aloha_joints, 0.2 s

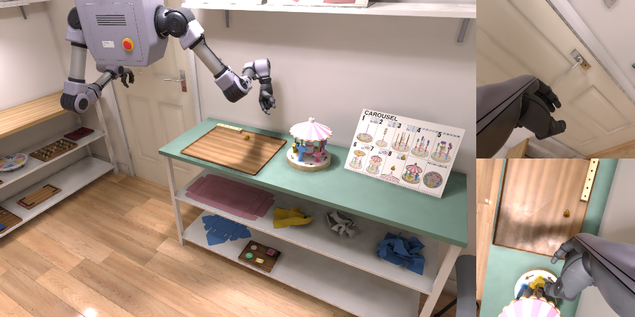R joints 1 36 95 24 -109 -49, 306 -551 236, -55 -61 -57, 35 45 -82, 22, tips 15 21 124, 23 73 125, 5 43 74, -11 40 66, -27 37 60. L joints -28 9 136 0 -50 -1, 382 303 305, 36 12 -92, -93 13 -35, 25, tips 15 -27 124, 22 -67 125, 5 -67 125, -11 -40 66, -27 -37 59. Torso joints 730. Base. Camera -1220 -796 885, 82 23 -52, 25 -97 -4
[-0.482, 0.162, 2.369, -0.009, -0.877, -0.010, 0.26, 0.015, -0.027, 0.124, 0.022, -0.067, 0.125, 0.005, -0.067, 0.125, -0.011, -0.040, 0.066, -0.027, -0.037, 0.059, 0.021, 0.633, 1.657, 0.422, -1.905, -0.863, 0.23, 0.015, 0.021, 0.124, 0.023, 0.073, 0.125, 0.005, 0.043, 0.074, -0.011, 0.040, 0.066, -0.027, 0.037, 0.060, 0.730, 0.000, 0.000, 0.000]

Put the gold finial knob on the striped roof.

[-0.483, 0.164, 2.369, -0.007, -0.877, -0.008, 0.26, 0.015, -0.026, 0.124, 0.022, -0.067, 0.125, 0.005, -0.067, 0.125, -0.011, -0.040, 0.066, -0.027, -0.037, 0.059, 0.045, 0.540, 1.624, 0.331, -1.916, -1.139, 0.23, 0.015, 0.021, 0.124, 0.023, 0.073, 0.125, 0.005, 0.043, 0.074, -0.011, 0.040, 0.067, -0.027, 0.037, 0.060, 0.730, 0.000, 0.000, 0.000]
